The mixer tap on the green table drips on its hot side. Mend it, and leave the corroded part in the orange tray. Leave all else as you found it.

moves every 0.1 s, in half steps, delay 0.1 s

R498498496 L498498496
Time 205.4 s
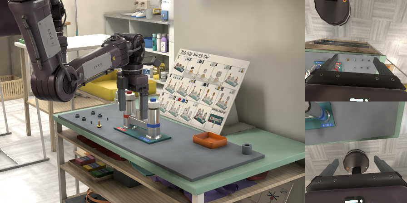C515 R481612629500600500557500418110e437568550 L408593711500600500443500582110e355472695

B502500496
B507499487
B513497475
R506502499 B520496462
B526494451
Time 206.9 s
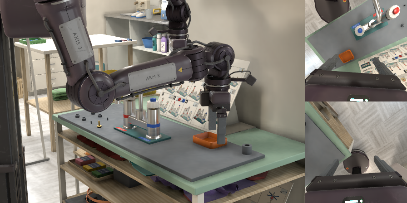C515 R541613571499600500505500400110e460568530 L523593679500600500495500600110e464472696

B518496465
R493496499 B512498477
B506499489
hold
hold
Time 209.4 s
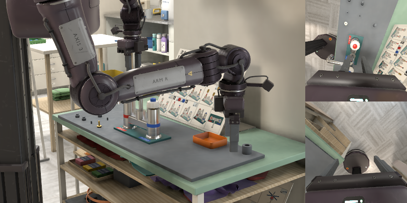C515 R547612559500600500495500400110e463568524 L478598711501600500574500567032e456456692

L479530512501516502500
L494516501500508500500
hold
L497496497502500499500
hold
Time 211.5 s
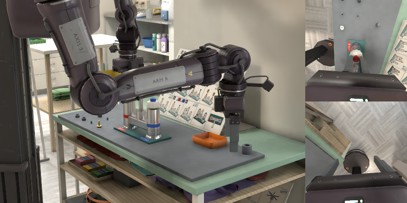C515 R547612559500600500495500400110e463568524 L475615712500600500580500559019e457472699

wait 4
L497496497
L496496495
hold
hold
L496482495
L496470500
L494476522
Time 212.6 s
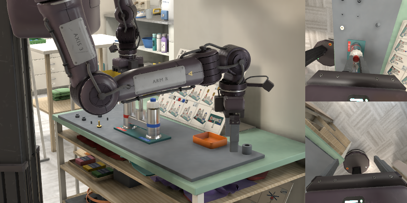C515 R547612559500600500495500400110e463568524 L475614712500600500580500559019e457471699

L495494548
L493520569
L493544578
L492560571
L492568560
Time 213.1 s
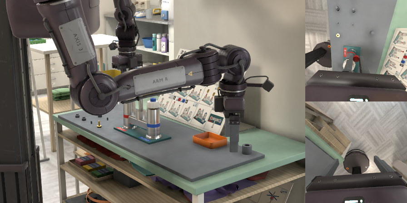C515 R547612559500600500495500400110e463568524 L473616726500600500580500559019e457476701

L492576547
L495580537
L496578526
L496570517
L499558507
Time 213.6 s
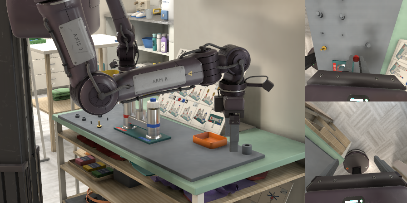C515 R547612559500600500495500400110e463568524 L472638739500600499580501559019e453502704

L498546501
L499532498
L497520497502500499513
hold
L499500498
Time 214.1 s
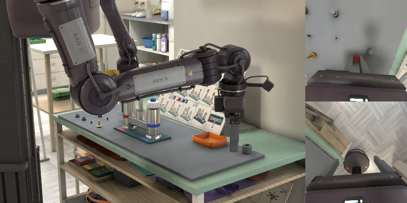C515 R547612559500600500495500400110e463568524 L472650740500600500580500559019e452516701

hold
hold
hold
hold
hold
L497482497500500500526
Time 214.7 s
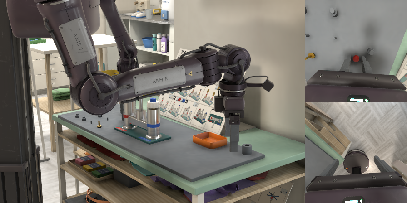C515 R547612559500600500495500400110e463568524 L472650740500600500580500559032e452516701

L497464497
L499442494
L499424487
L500414476
L500412461
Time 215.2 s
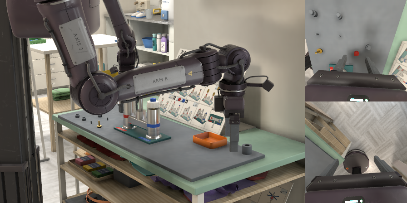C515 R547612559500600500495500400110e463568524 L472639739500600501580500559058e453502704

L502414451
L502418445
L503424437
L503432433
L503448433
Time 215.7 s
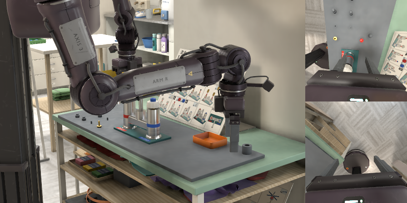C515 R547612559500600500495500400110e463568524 L473616726500600501580499559058e458475700

L502464436
L501490454
L499510474
L500512489
L498502496
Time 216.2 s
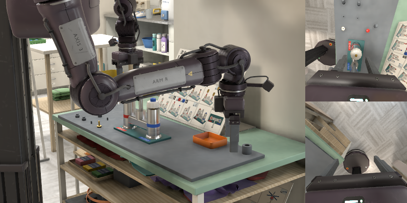C515 R547612558500600500495500400110e463568524 L474609712500600501580500559058e459466697

hold
hold
L499514498
L497530499
L497538499
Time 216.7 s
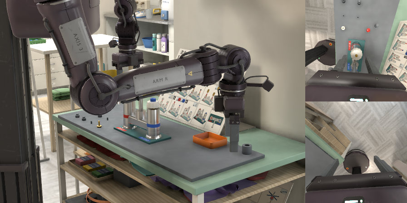C515 R547612558500600500495500400110e463568524 L475611712500600500580500559058e459468698

L498538501
L497528499
L498514496
hold
hold
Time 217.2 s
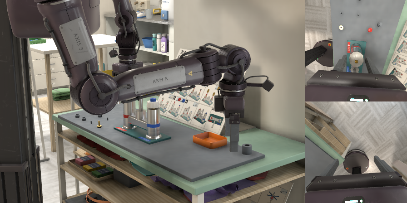C515 R547612559500600500495500400110e463568524 L474620712500600500580500559058e458476701

L497498499500500500474
hold
hold
hold
hold
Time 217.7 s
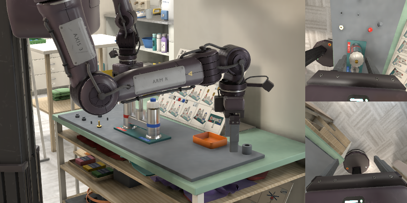C515 R547612559500600500495500400110e463568524 L474620712500600500580500559058e458477701

hold
hold
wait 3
L497488497
L497476497
L498460496
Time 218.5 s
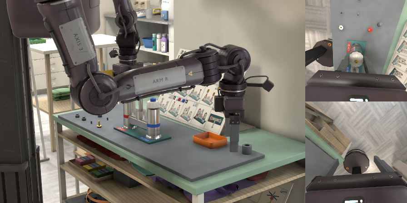C515 R547612559500600500495500400110e463568524 L475619712500600500580500559044e458476701

L494452501
L478464520
L465488544
L456528559
L455562561
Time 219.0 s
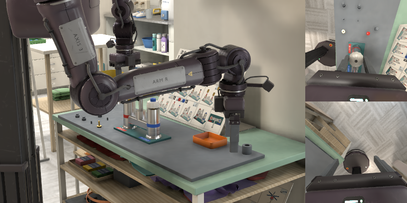C515 R547612558500600500495500400110e463568524 L471611717500600500580500559044e458468698

L461584550
L470592535
L478594520
L486588513
L492576506
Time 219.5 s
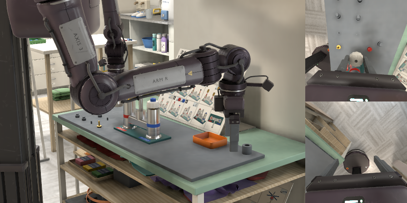C515 R547612559500600500495500400110e463568524 L462634729500600499580501559044e454492704

L496560502
L498542501
L499526498502500499514
L501512497
L498502496
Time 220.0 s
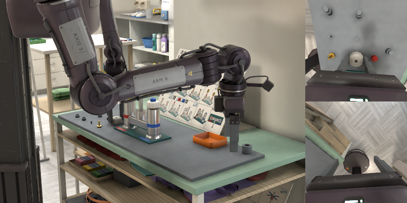C515 R547612559500600500495500400110e463568524 L461650731500600500581500559044e451508703

hold
hold
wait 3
L500498500
hold
hold
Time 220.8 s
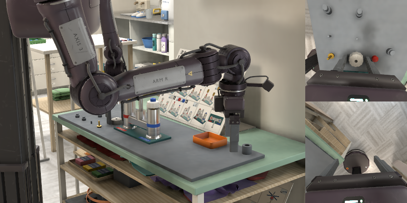C515 R547612559500600500495500400110e463568524 L461650731500600500580500559058e451509703

hold
L497474499
L499448498
L502424495
L506410484
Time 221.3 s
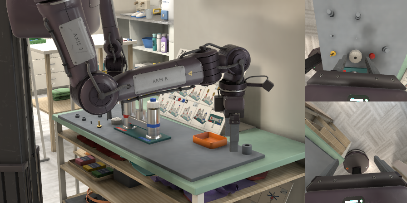C515 R547612559500600500495500400110e463568524 L461643731500600500580500559058e452503704

L516404476
L520408467
L529412457
L534420448
L537438444498502501500
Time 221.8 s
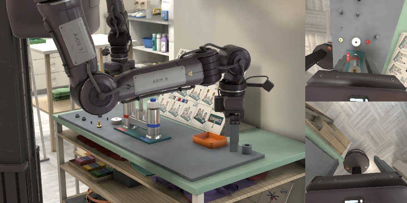C515 R547612559500600500495500400110e463568524 L467618722500600501580499559058e457477701

L536458447
L526486460
L513510479
L503514492
hold
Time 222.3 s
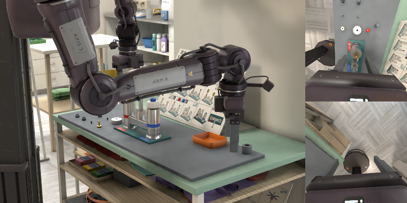C515 R547612559500600500495500400110e463568524 L475612712500600500581500559058e458469698

L498498496
hold
L498498496
hold
hold
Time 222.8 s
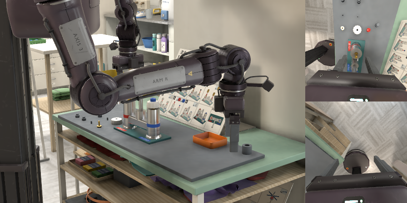C515 R547612558500600500495500400110e463568524 L475613712500600500581500559058e458470698

L497500497
L497500497
hold
hold
L497518499
L497542499
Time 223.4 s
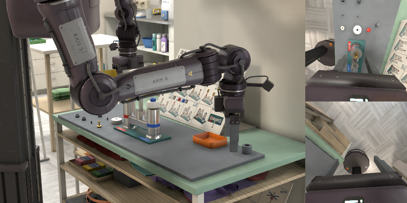C515 R547612559500600500495500400110e463568524 L475613712500600500581500559058e458470699

L497558499
L497558499
L498542496
L498520496
L499506498
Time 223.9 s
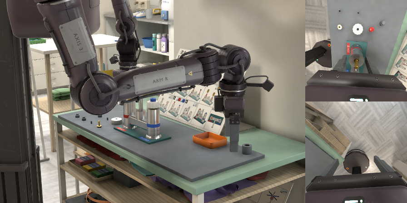C515 R547612559500600500495500400110e463568524 L474627712500600500581500559058e457483702

hold
hold
L497498499500500500476
hold
hold
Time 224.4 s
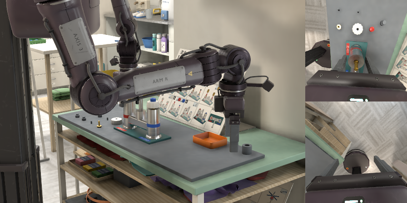C515 R547612559500600500495500400110e463568524 L475628712500600500581500559058e457484703

hold
hold
hold
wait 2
L497484497
L497468497
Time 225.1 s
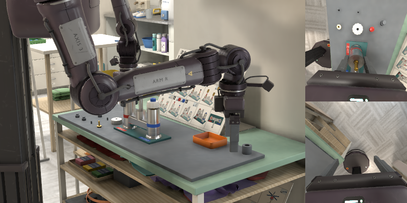C515 R547612559500600500495500400110e463568524 L475627712500600500581500559045e457484703

L499448498
L499432498
L499418498
L500418500e509426470
L505442517e508456479
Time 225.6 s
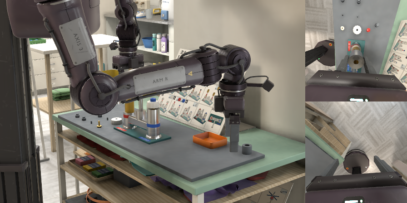C515 R547612559500600500495500400110e463568524 L475610712500600500581500559045e458469698

L514474537e505492496
L526514559e505534515
L531544571
L531562570
L527570562
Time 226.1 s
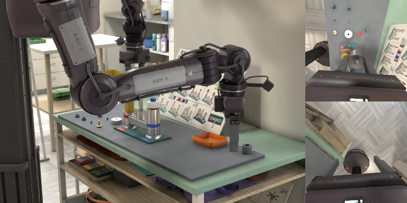C515 R547612559500600500495500400110e463568524 L481612726500600499581501559045e460471699

L523576551
L519580544504500498500
L513580534
L504574524
L500564511
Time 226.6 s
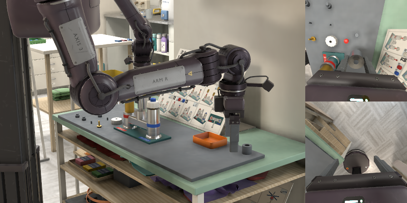C515 R547612559500600500495500400110e463568524 L487634739500600500581500559045e454502704

L501552502500500500500
L501534497
L498520496502500499513
L497508497
hold
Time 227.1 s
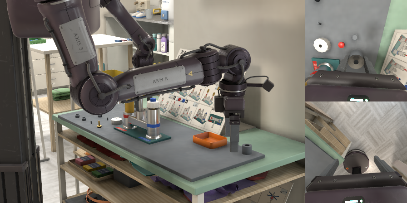C515 R547612559500600500495500400110e463568524 L488645741500600500581500559045e453520700

L497498499
L499498498
hold
hold
hold
hold
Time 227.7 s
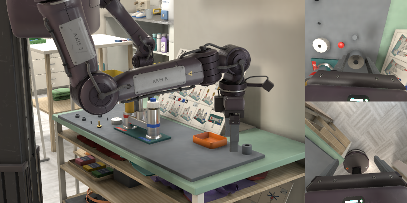C515 R547612559500600500495500400110e463568524 L488645741500600500581500559058e453521700

hold
L497496497
L497494497
hold
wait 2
L497488497500526500500
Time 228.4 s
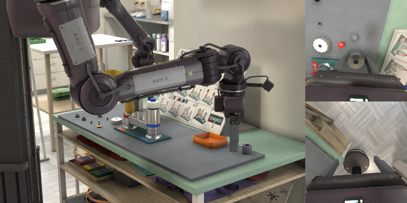C515 R547612559500600500495500400110e463568524 L488645741500600500581499559058e453521700

L497476497500556500500
L497464497500578500500
L498456496500592500500
L498446495500598500500
L494438492500598500488
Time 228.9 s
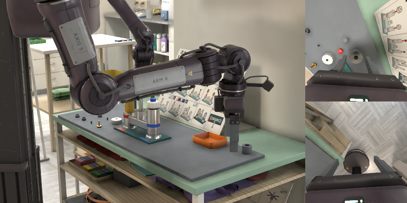C515 R547612559500600500495500400110e463568524 L488637741500600500600500498058e453511702

L491436484500598500500
L488438477500600500500
L484440470500600500500
L482444464500600500500
L479452457500598500500
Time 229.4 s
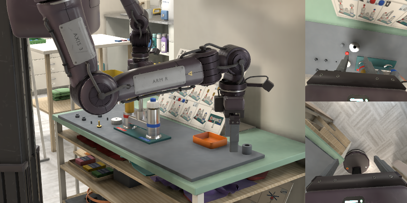C515 R547612559500600500495500400110e463568524 L485621735500600500556500417046e456489703

L476460451500598500500
L475466448498600501500
L474472446498600501500
L473482444500600500500
L474490446500600500500
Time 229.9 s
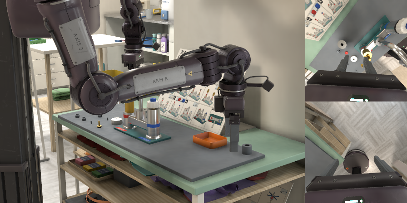C515 R547612559500600500495500400110e463568524 L479611722500600500465500406046e462471698

L477498453498600501500
L482504464498600501500
L488508477500600500500
L492508486500592500500
L497504493500556500500
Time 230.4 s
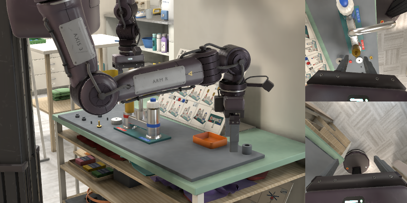C515 R547612559500600500495500400110e463568524 L474612712500600500403500474046e470468695

L498500496500520500500
hold
hold
L497518499
L497540499
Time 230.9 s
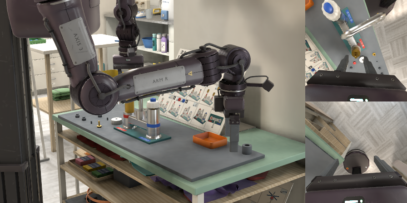C515 R547612559500600500495500400110e463568524 L475613712500600500400500491046e473469694

L496552500
L498554501
L497540499
L497518497
L498504496
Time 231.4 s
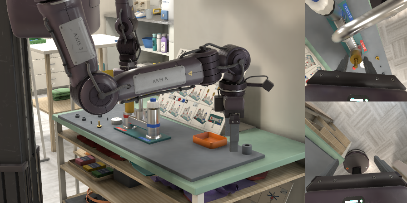C515 R547612559500600500495500400110e463568524 L474626712500600500400500491046e468481700

hold
hold
L497498499500500500477
hold
hold
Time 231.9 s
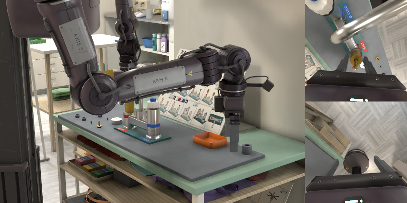C515 R547612559500600500495500400110e463568524 L474626712499600500400499491046e467482700

hold
hold
hold
hold
hold
L497498497500450500500
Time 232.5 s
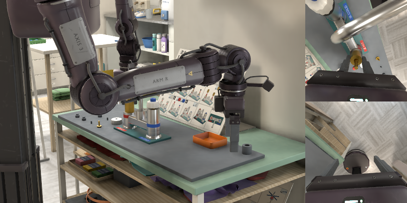C515 R547612559500600500495500400110e463568524 L475626712500600500400500491035e467482700

L497498497500402500500
L497498497500386500500
L495498498500384500500
L495498498500384500500
L495498498500384500500
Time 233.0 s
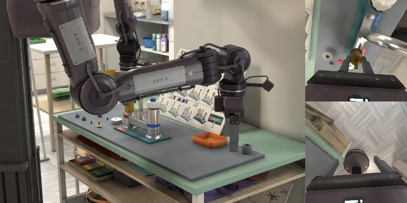C515 R547612559500600500495500400110e463568524 L475626712500600500446500416035e463482701

L495498498500384500500
L495498498500386500500
L495498498500386500500
L495498498500384500500
L495498498500386500500
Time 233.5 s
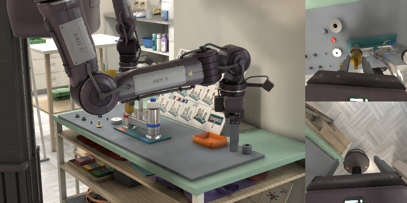C515 R547612559500600500495500400110e463568524 L475626712500600500551500414035e459483702

L495498498500386500500
L495498498500384500500
L495498498500384500500
L495498498500386500500
L495498498500386500500
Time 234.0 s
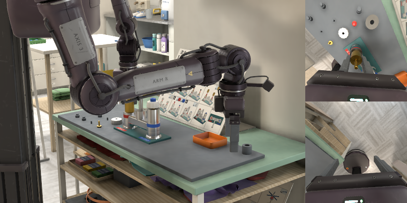C515 R547612559500600500495500400110e463568524 L475626712500600500600500505035e456483703

L495498498500384500500
L495498498500384500500
L495498498500384500500
L495498498500386500500
L495498498500386500500
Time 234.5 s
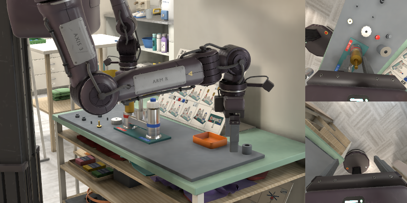C515 R547612559500600500495500400110e463568524 L475626712500600500541500591035e454484703

L495496498500384500500
L495496498500386500500
L495496498500386500500
L496496500500384500500
L496498500500392500511
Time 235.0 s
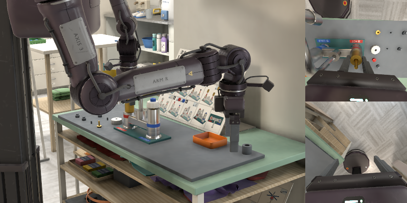C515 R547612559500600500495500400110e463568524 L475626712500600500438500578035e452484703

L496498500500434500500
L496498500500476500500
hold
hold
hold
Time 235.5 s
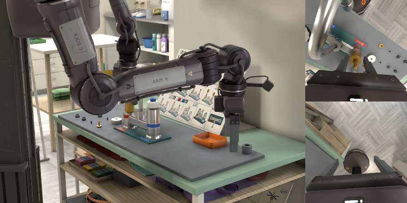C515 R547612559500600500495500400110e463568524 L474626712500600500411500546046e451485703

L501496497500510500500
L499496498500550500500
L498498496500594500500
L497500497500614500500
L499498498500618500500
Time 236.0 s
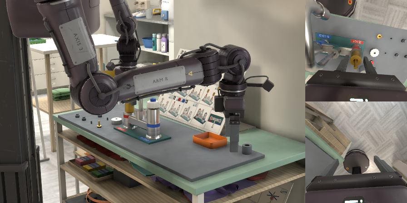C515 R547612559500600500495500400110e463568524 L474626712500600500443500583046e451484703

L497498499500618500500
L497498499500618500500
L497498499500618500500
L499498498500618500500
L499498498500616500500
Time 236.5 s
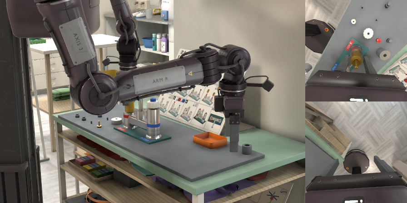C515 R547612559500600500495500400110e463568524 L474626712499600500550500587046e453484703

L497498499500618500500
L497498497499618498500
L498498496500618500500
L499498498502616499500
L499498498500616500500
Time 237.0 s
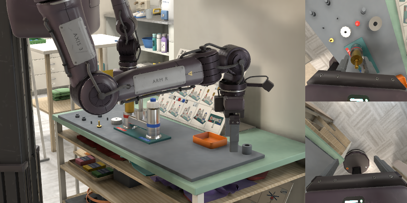C515 R547612559500600500495500400110e463568524 L475626712500600500600500492046e456483703

L497498499500618500500
L497498499500618500500
L499498498500618500500
L498498496500616500500
L497498497500616500500
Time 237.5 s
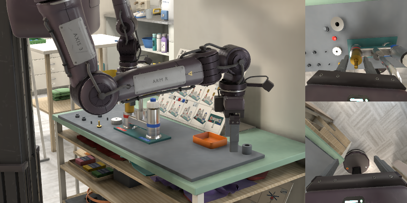C515 R547612559500600500495500400110e463568524 L475626712500600500537500407046e458483702

L497498499499618498500
L497498499499618498500
L497498499500618500500
L499498498500618500500
L499498498500618500500e522498495
